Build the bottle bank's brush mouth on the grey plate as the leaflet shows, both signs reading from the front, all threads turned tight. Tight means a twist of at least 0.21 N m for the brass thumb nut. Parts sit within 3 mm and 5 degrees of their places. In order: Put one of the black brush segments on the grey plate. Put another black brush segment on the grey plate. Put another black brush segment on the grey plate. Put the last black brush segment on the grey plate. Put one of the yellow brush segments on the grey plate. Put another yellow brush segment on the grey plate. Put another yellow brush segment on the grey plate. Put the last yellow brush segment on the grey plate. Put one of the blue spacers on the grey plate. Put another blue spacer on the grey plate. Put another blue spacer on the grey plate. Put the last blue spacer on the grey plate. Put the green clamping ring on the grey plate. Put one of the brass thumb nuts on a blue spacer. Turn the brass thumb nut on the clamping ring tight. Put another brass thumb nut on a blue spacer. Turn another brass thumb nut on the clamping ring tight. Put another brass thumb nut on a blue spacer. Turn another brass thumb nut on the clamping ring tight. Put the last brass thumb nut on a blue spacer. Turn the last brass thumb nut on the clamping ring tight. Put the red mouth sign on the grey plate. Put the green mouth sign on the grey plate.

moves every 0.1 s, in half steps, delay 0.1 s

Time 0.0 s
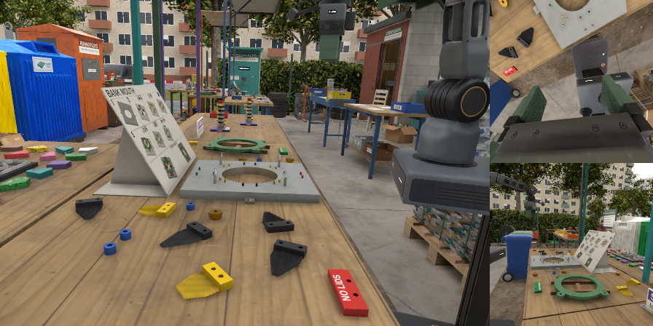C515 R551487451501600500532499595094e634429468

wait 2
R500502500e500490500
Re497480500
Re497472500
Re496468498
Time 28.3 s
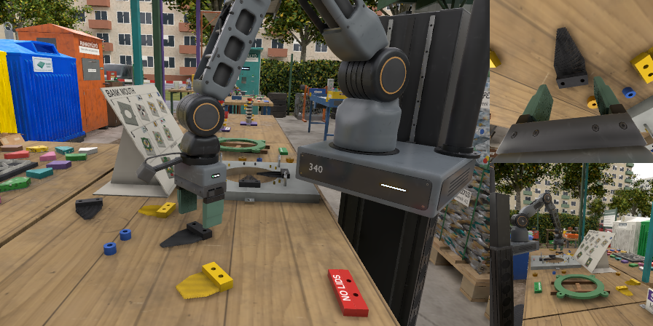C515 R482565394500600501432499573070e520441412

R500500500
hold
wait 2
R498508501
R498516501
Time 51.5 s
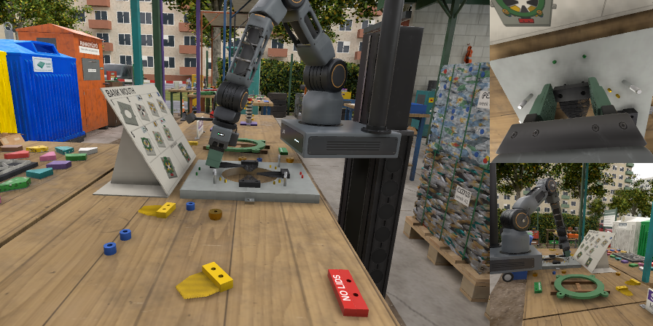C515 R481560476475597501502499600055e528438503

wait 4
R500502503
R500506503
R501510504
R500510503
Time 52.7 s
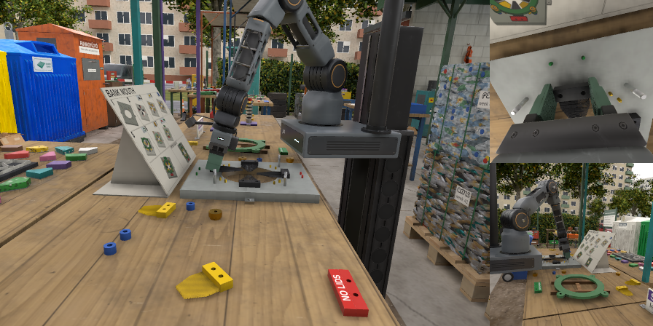C515 R481564477475597501502499600055e526441502

R499510498
R500508500
R500508500
hold
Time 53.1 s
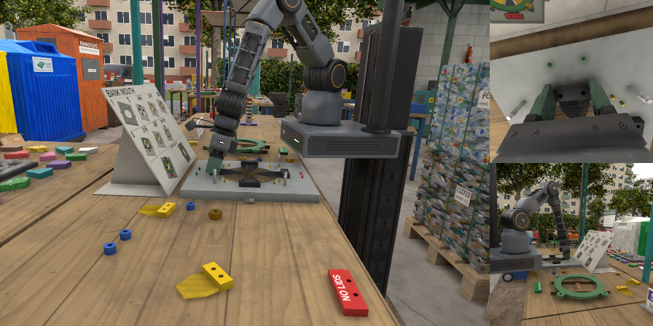C515 R481565477475597501502499600055e525442502

hold
R501502502500500500510
R501502502500500500508
hold
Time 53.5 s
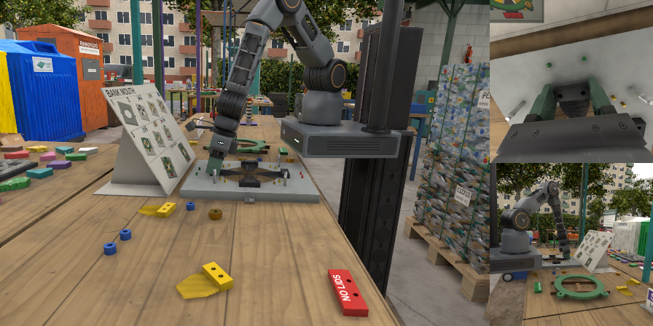C515 R481566477475597501502500600055e525442502

hold
hold
hold
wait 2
R500484500
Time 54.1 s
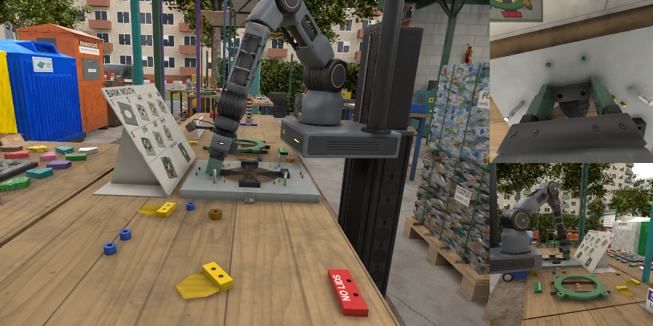C515 R481566477475597501502500600063e525442502

R498464501500500500507
R500436506
R500420516
R499438543
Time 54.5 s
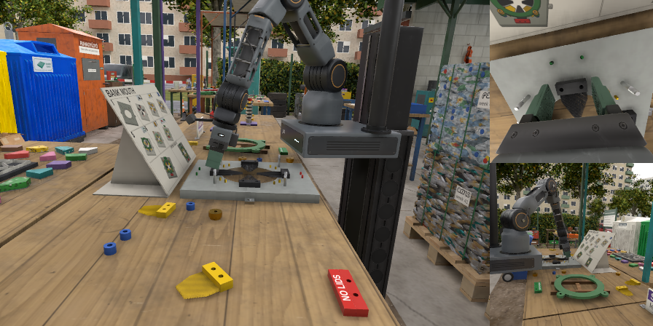C515 R481555478475597501502500600070e531434507

R497468571
R491490600
R486498620
R480500628
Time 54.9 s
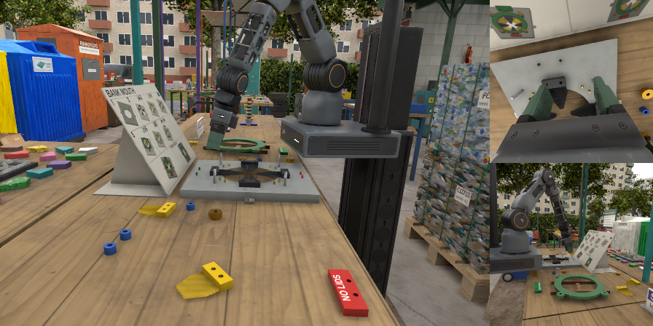C515 R479549499475597500502500600070e532428519

R473500628503498500500
R464500628
R457500626
R448500624500498500500
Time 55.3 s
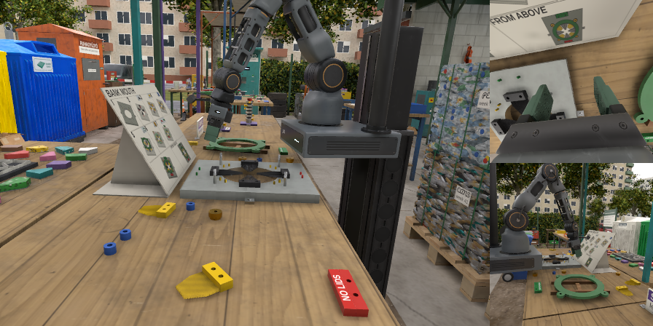C515 R473549523475597501501500600070e529428533

R439500620
R433500615503498500500
R426500611
R419500606501498502500
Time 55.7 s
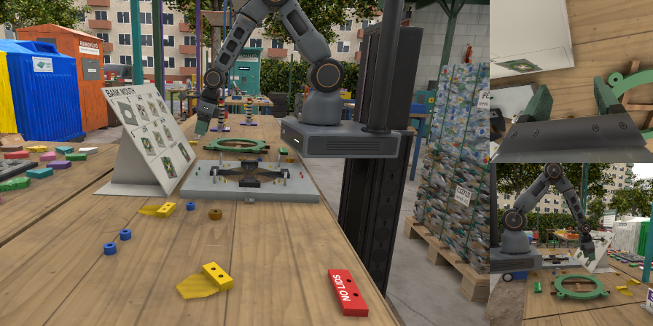C515 R459549549475597500500499600070e522433545

R411500602
R405500595500498500500
R399500589
R396500581
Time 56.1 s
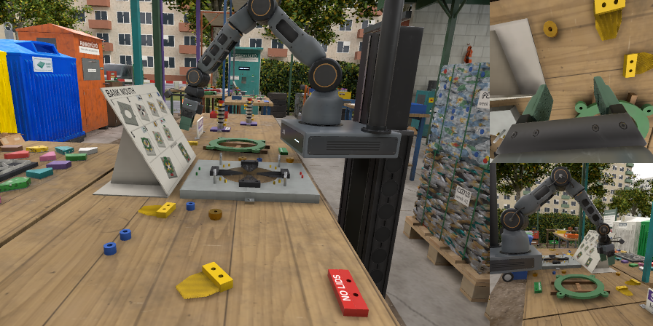C515 R440549571475597500498500600070e512445555

R393502575501500502500
R400514562
R415530549
R441552529
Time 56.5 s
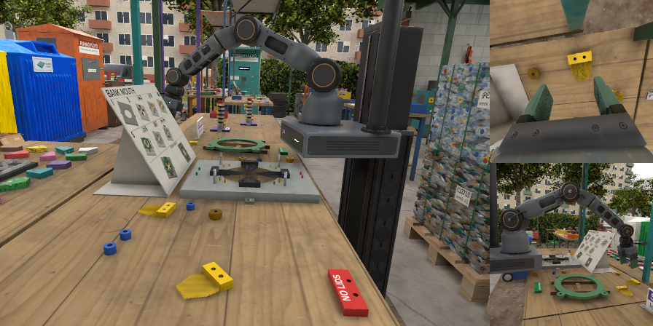C515 R418551586475597500498500600070e501467562

R468566514
R485554505
R494532500
R499516498
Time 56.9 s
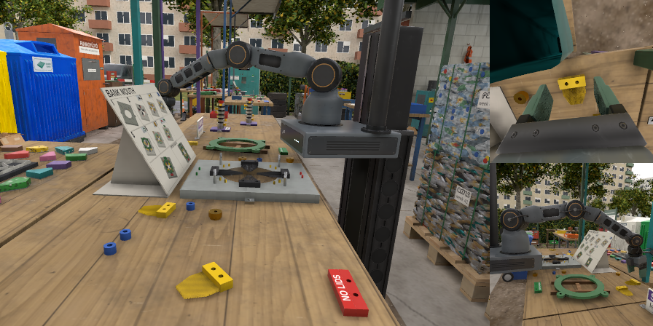C515 R412563589475597500498500600070e498480564

R499508498
R499504498
hold
hold
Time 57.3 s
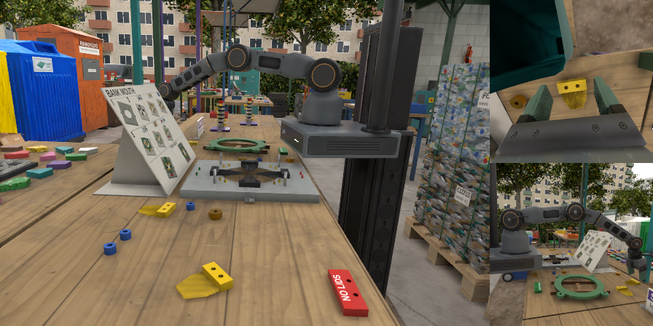C515 R412564589475597500498499600070e498481564

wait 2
R503508500500498500500
R504518499
R504528499
R502532499
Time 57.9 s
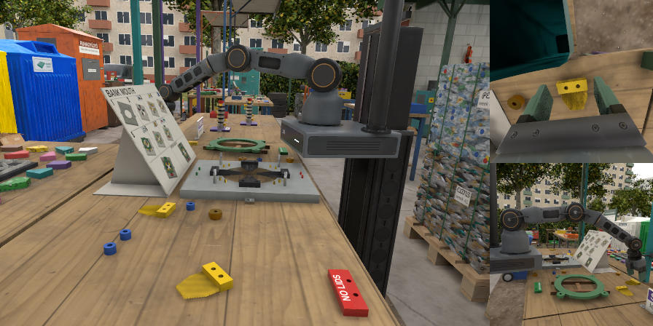C515 R412568589475597500497499600070e498482564

R500526500
R500518500
hold
R500502500
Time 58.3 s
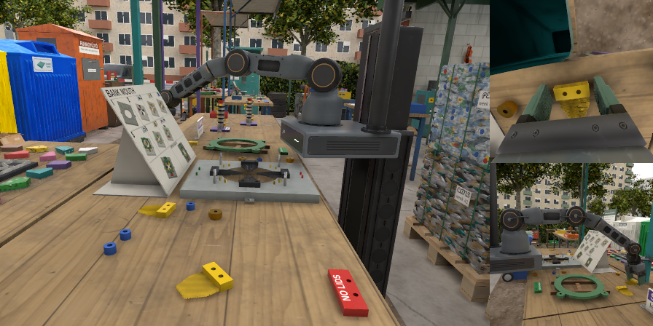C515 R413572589475597500497499600070e497486564

R500498500500500500476
R500500500
hold
hold
hold
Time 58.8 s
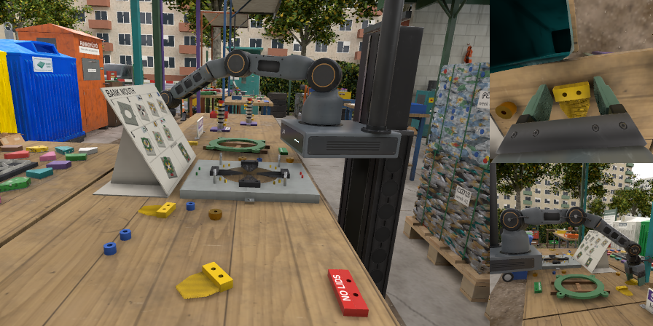C515 R413572589475597500497499600062e497486564

hold
hold
hold
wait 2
R502484499
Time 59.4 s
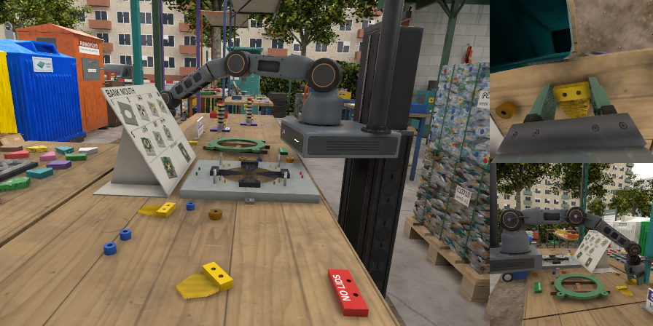C515 R413572588475597500497500600055e497486564

R506464498500498500500
R519442492500496500500
R538432483500492500500
R565452465500486500500
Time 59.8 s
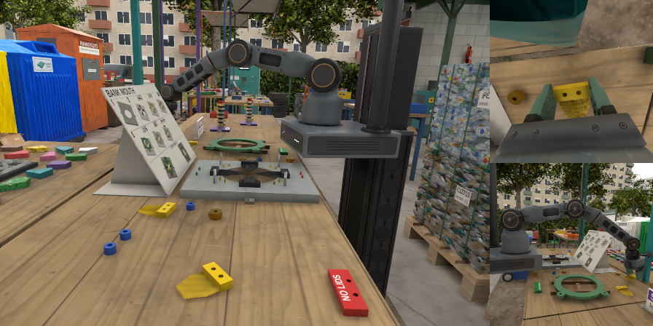C515 R417561587474597499494499600055e500471563

R592482450502478499500
R607498437500466497500
R612500431499458498500
R612502425499450498500
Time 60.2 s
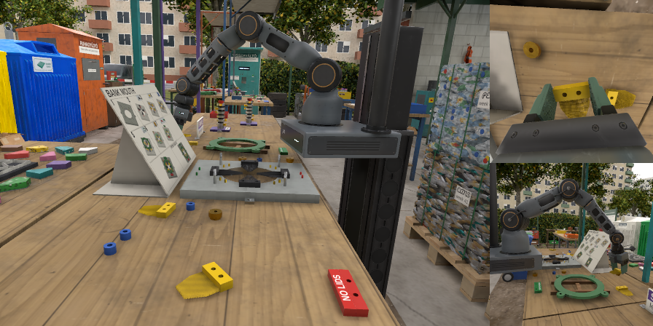C515 R442558572476597492466499594055e509450559

R611502421502444499500
R607502416502442499500
R605502413499442498500
R602502410499440498500
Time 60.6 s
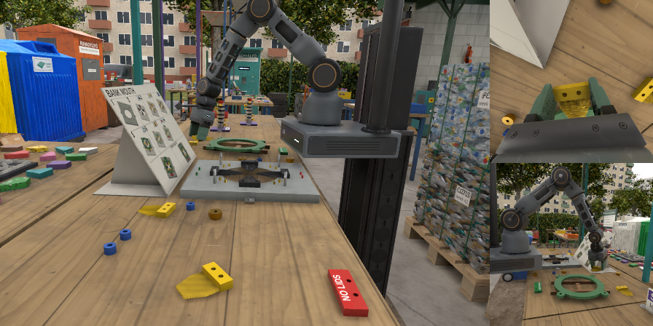C515 R463558556480597484434499575055e518438552

R598502406499440498500
R593502402499440498500
R590502399499440498500
R588502396500440500500
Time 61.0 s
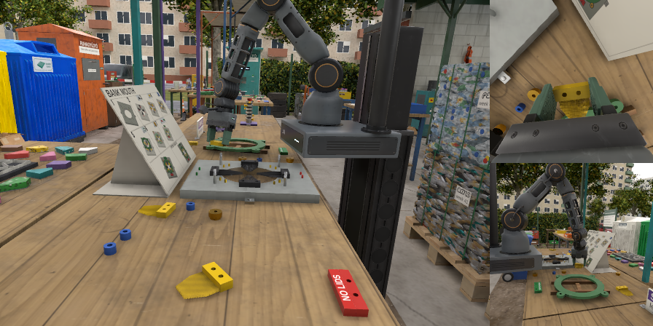C515 R484558535490597477408499538055e523432543

R584502392500440500500
R578502388499440498500
R574502387499440498500
R569500383499440498500
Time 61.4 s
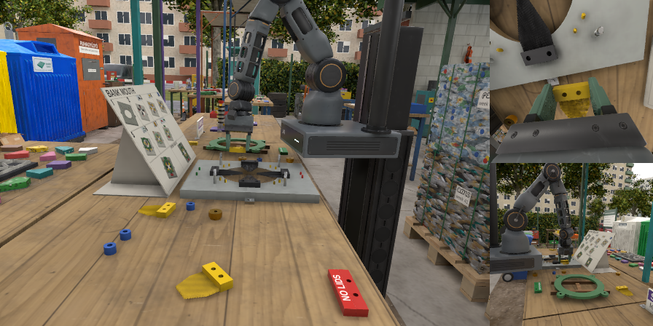C515 R502558512501597476400499494055e528429529

R566500380497440500500
R562500379497442500500
R558500377499444498500
R551500375499450498500
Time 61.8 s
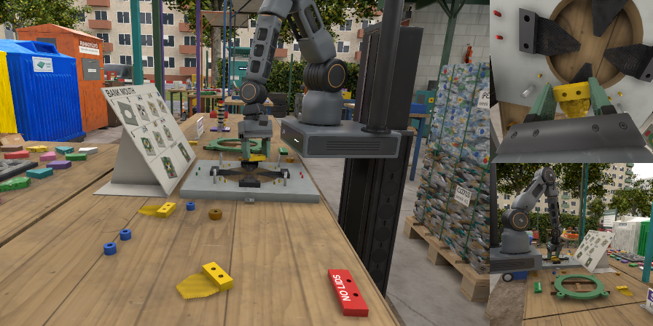C515 R518558483512597479414499448055e534429513

R547500376499460498500
R539500385499470498500
R530502403499478498500
R519506433497486500500
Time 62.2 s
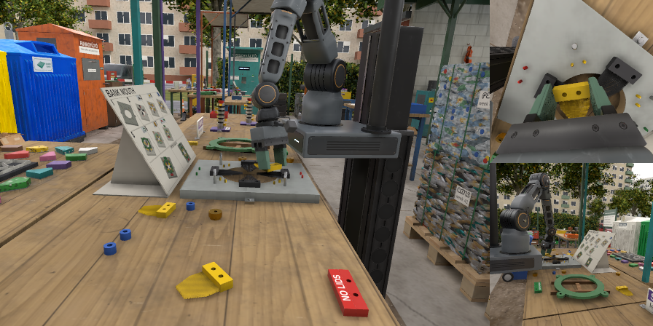C515 R525559463516597482426500433055e539433500

R510508462
R503506482500498500500
R499504493
hold
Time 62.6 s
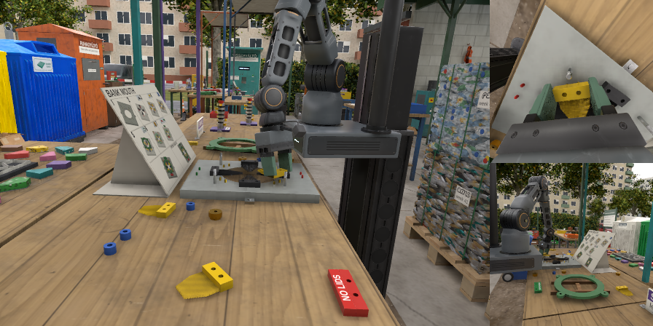C515 R526560457517597482428499430055e540435496

hold
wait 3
R500502500
R498506501
R498510501
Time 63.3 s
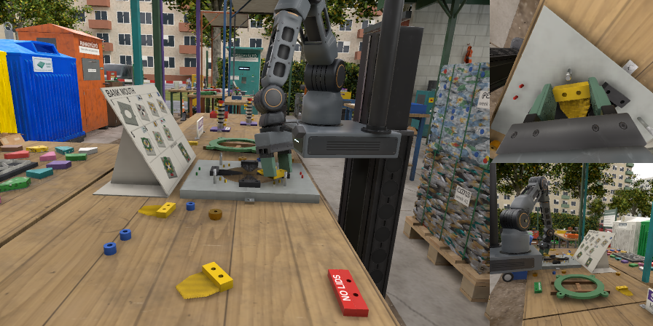C515 R526561457517597482428499430055e540435496

R498510501
R500508500
R500508500
R500510500
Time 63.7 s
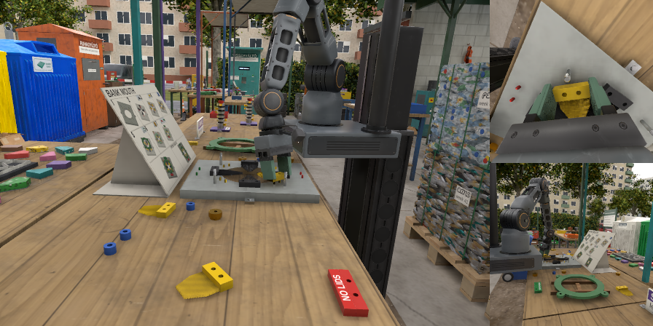C515 R526563458517597482428499430055e539437495

R500510500
R500510500
R500508500
R500506500
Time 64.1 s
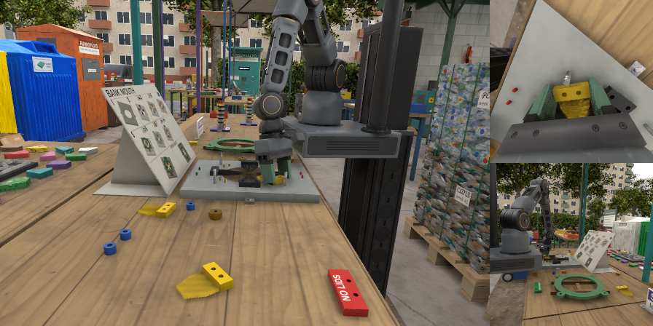C515 R526565457517597482428499430055e538438494

hold
hold
R500500500
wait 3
R500500500500500500510
R500500500500500500508
hold
hold
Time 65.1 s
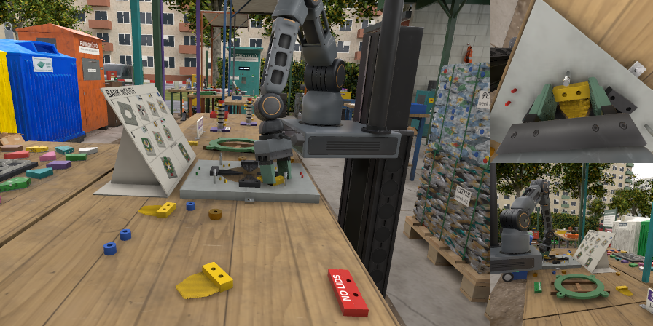C515 R526565457517597482428499430055e538438493

hold
hold
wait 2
R500486500
R498474501500500500507
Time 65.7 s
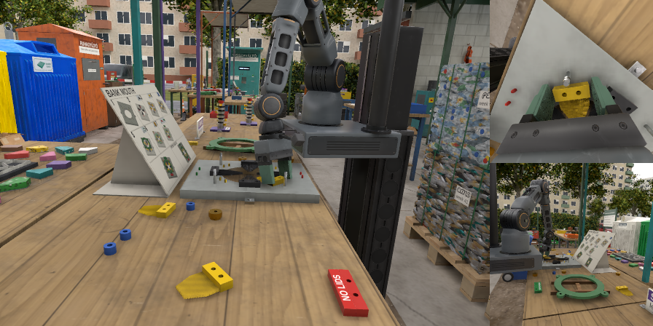C515 R526565457517597482428499430063e538438494

R500476503
R500484506
R494492521
R488498542500502500500
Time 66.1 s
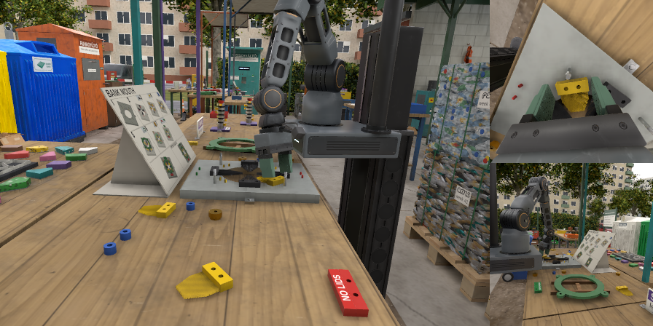C515 R525560459517597482428499430070e539435497

R476500573500504500500
R467500600500504500500
R461502618501508502500
R456502627503510503500
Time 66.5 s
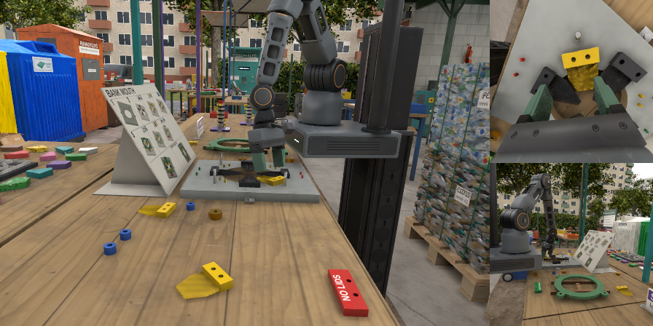C515 R520560476516597481426499433070e533432508

R452502628505514503500
R450502627507518505500
R447502626508520503500
R443500625508522503500
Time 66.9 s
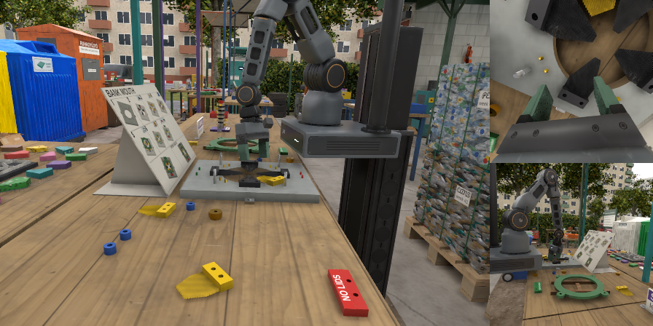C515 R509560504512598482419499442070e527430524

R438502624510526505500
R436502623511530507500
R435502624512532505500
R432500621511532504500
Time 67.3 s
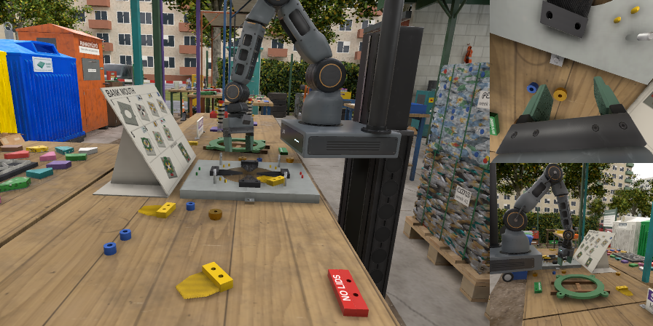C515 R496561531505599486409499460070e523432540

R428500619511530504500
R427500618513528502500
R426500616511526501500
R421500614510524502500
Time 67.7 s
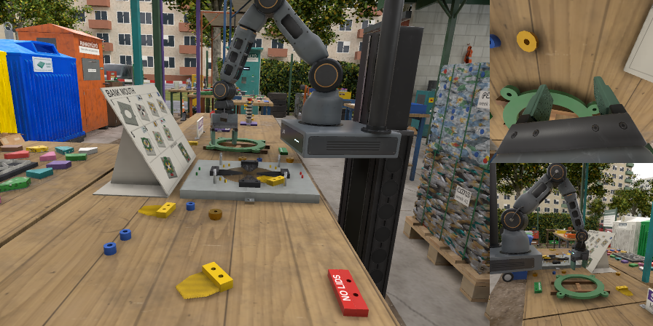C515 R480561556501600493402500481070e519437552

R419500611508520501500
R416498611506518500500
R415498610506514500500
R415500604506510500500
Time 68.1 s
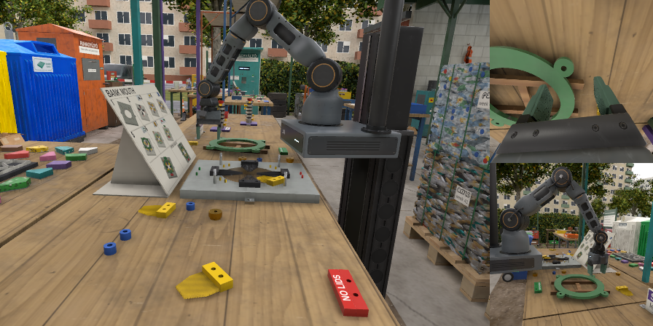C515 R460560584501600498400500496070e513447563

R420504592504506502500
R432508577503504500500
R453514553503504500500
R472520529
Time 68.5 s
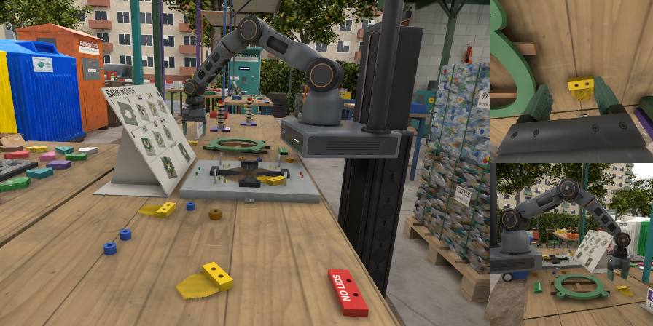C515 R447562599501600499400501500070e507461570

R486518512
R494510502
R499504498
hold
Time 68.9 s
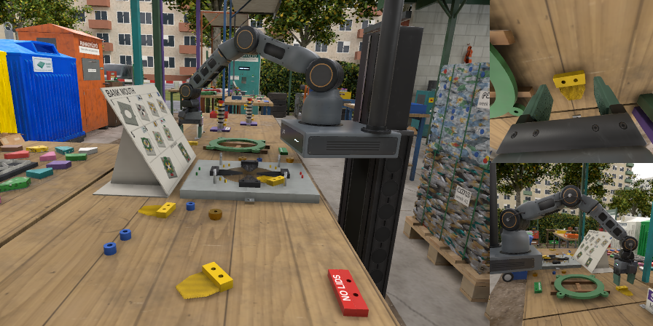C515 R445565601500600500400500501070e506464571

hold
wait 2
R502508499
R503518497
R503526497
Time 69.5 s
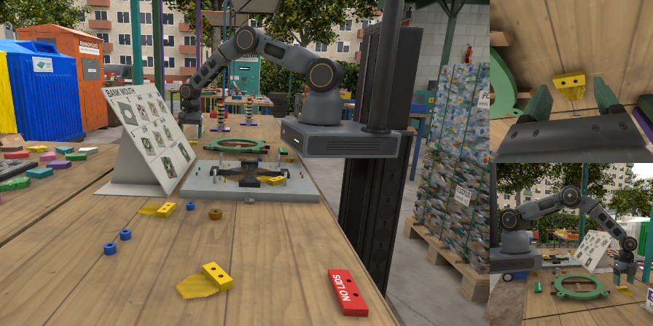C515 R445566601500600500400500501070e506465571

R503530497
R502526499
R500518500
hold
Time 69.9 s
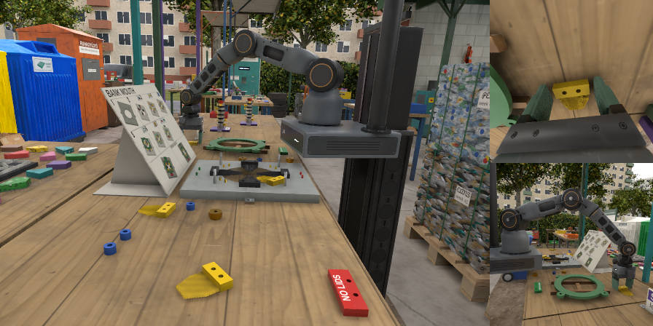C515 R445572601500600500400500500070e504469571

hold
R500500500500500500476
hold
hold
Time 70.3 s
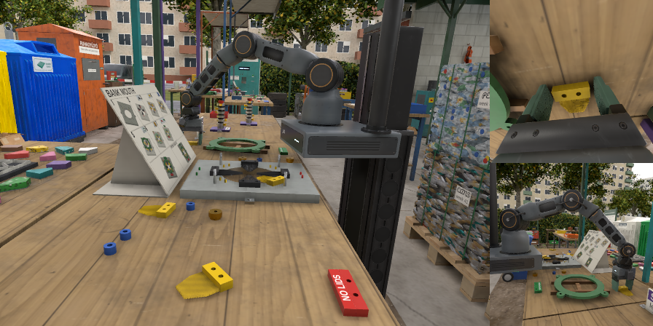C515 R445573601500600500400500500069e504469572

hold
hold
hold
hold
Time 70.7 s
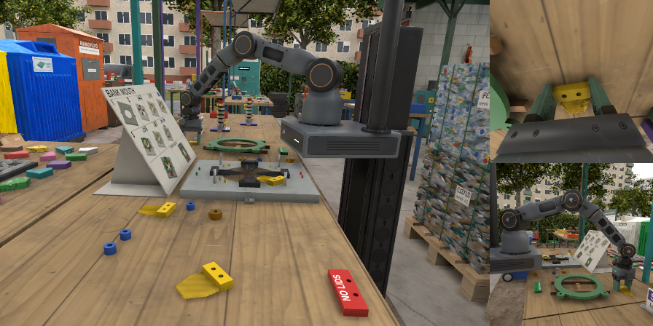C515 R445573601500600500400500500055e504469572

hold
R500482500
R502460496500502500500
R509430479498510501500
R517410459498522501500
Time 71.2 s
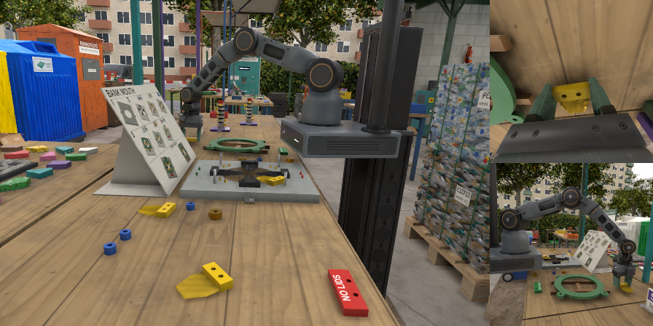C515 R446564599500600499400500504055e507462570

R530414430500538500500
R540438402499556498500
R546468384499572498500
R549490376499580498500
